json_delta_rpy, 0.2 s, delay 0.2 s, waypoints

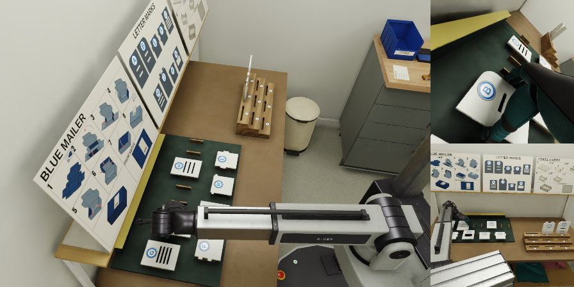R 695 -242 36, 0 0 -100, -32 -95 0, 93, tips 16 -10 121, 21 103 119, 4 102 123, -12 103 119, -28 98 100. Base. Camera 676 371 1139, -14 -65 -75, -98 18 3

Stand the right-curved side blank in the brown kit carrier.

{"arm": {"position": {"x": -0.8, "y": -1.2, "z": 2.5}, "grip": 0.87, "thumb": {"thumb_x": -0.7, "thumb_y": 15.3, "thumb_z": 2.5}, "index": {"index_x": 0.0, "index_y": -10.3, "index_z": 3.0}, "middle": {"middle_x": -0.1, "middle_y": -10.6, "middle_z": 0.0}, "ring": {"ring_x": 0.0, "ring_y": -3.2, "ring_z": 0.9}, "little": {"little_x": 0.0, "little_y": -3.4, "little_z": 2.2}}, "base": {"forward": 0.3, "left": -0.3, "turn_left": 0.0}}
